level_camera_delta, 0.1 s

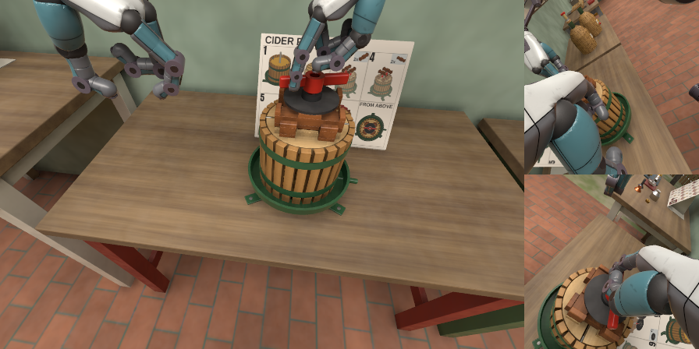R 131 185 384, 14 99 -2, -99 14 8, 0, tips 44 95 117, 41 134 151, 7 50 80. L -169 170 284, 0 100 0, -100 0 3, 30, tips 24 -23 134, 24 -93 136, 9 -55 93. Base. Camera 504, 0 76 65, 100 0 0

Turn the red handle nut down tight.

R505501540500500501500t500500500i500503499m500500501 L501500500500500500499t500500500i500500500m500500500 B500500500
